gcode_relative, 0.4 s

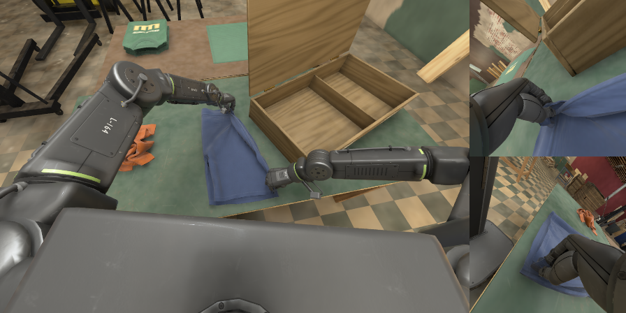R 300 -126 28, 0 0 -100, -8 100 0, 0, tips 12 30 104, 18 40 105, 3 38 105, -11 39 102, -23 40 92. L 671 66 32, 7 -5 -100, -79 61 -9, 0, tips 13 -35 104, 18 -47 105, 5 -47 106, -11 -40 103, -23 -42 92. Base. Head 4 62. Camera 118 4 607, 46 3 -88, 7 -100 0

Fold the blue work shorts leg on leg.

T1 G91 G1 X-2.1 Y0.8 Z-2.0
T2 G91 G1 X-0.4 Y-1.3 Z-1.3
